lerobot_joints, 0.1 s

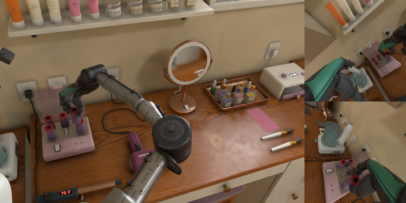R joints -49 122 68 90 114 -55 -17, 613 -235 945, 0 0 -100, 73 68 0, 25, tips 15 25 124, 24 64 125, 5 67 125, -10 43 56, -22 42 51. L joints 140 15 -81 86 88 -98 72, 495 -47 1150, 0 0 -100, -100 0 0, 96, tips 15 12 123, 21 -106 124, 4 -106 125, -13 -107 122, -28 -104 102. Torso joints 149. Camera -132 -250 1627, 70 -27 -67, -33 -94 4
{"right_j1.pos": -48.8, "right_j2.pos": 122.2, "right_j3.pos": 68.2, "right_j4.pos": 89.6, "right_j5.pos": 114.0, "right_j6.pos": -55.1, "right_j7.pos": -16.8, "right_grip.pos": 26, "right_thumb_x.pos": 14.5, "right_thumb_y.pos": 25.4, "right_thumb_z.pos": 124.5, "right_index_x.pos": 23.8, "right_index_y.pos": 64.1, "right_index_z.pos": 125.4, "right_middle_x.pos": 5.5, "right_middle_y.pos": 67.0, "right_middle_z.pos": 125.0, "right_ring_x.pos": -10.0, "right_ring_y.pos": 42.9, "right_ring_z.pos": 55.7, "right_little_x.pos": -21.9, "right_little_y.pos": 41.7, "right_little_z.pos": 50.6, "left_j1.pos": 140.5, "left_j2.pos": 14.7, "left_j3.pos": -81.4, "left_j4.pos": 86.4, "left_j5.pos": 88.4, "left_j6.pos": -98.2, "left_j7.pos": 71.6, "left_grip.pos": 100, "left_thumb_x.pos": 15.1, "left_thumb_y.pos": 12.0, "left_thumb_z.pos": 123.1, "left_index_x.pos": 21.1, "left_index_y.pos": -105.7, "left_index_z.pos": 124.2, "left_middle_x.pos": 4.0, "left_middle_y.pos": -106.2, "left_middle_z.pos": 125.3, "left_ring_x.pos": -12.5, "left_ring_y.pos": -106.9, "left_ring_z.pos": 121.6, "left_little_x.pos": -28.1, "left_little_y.pos": -104.4, "left_little_z.pos": 102.2, "t1.pos": 149.5}

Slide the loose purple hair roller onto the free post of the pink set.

{"right_j1.pos": -49.8, "right_j2.pos": 128.9, "right_j3.pos": 65.3, "right_j4.pos": 86.2, "right_j5.pos": 116.6, "right_j6.pos": -50.6, "right_j7.pos": -17.4, "right_grip.pos": 10, "right_thumb_x.pos": 14.9, "right_thumb_y.pos": 39.5, "right_thumb_z.pos": 121.3, "right_index_x.pos": 22.7, "right_index_y.pos": 58.0, "right_index_z.pos": 123.8, "right_middle_x.pos": 5.5, "right_middle_y.pos": 60.1, "right_middle_z.pos": 122.5, "right_ring_x.pos": -9.9, "right_ring_y.pos": 42.5, "right_ring_z.pos": 55.9, "right_little_x.pos": -21.5, "right_little_y.pos": 41.5, "right_little_z.pos": 50.9, "left_j1.pos": 140.3, "left_j2.pos": 14.7, "left_j3.pos": -81.5, "left_j4.pos": 86.6, "left_j5.pos": 88.4, "left_j6.pos": -98.1, "left_j7.pos": 71.7, "left_grip.pos": 100, "left_thumb_x.pos": 15.1, "left_thumb_y.pos": 12.0, "left_thumb_z.pos": 123.1, "left_index_x.pos": 21.1, "left_index_y.pos": -105.7, "left_index_z.pos": 124.2, "left_middle_x.pos": 4.0, "left_middle_y.pos": -106.2, "left_middle_z.pos": 125.3, "left_ring_x.pos": -12.5, "left_ring_y.pos": -106.9, "left_ring_z.pos": 121.6, "left_little_x.pos": -28.1, "left_little_y.pos": -104.4, "left_little_z.pos": 102.2, "t1.pos": 150.6}
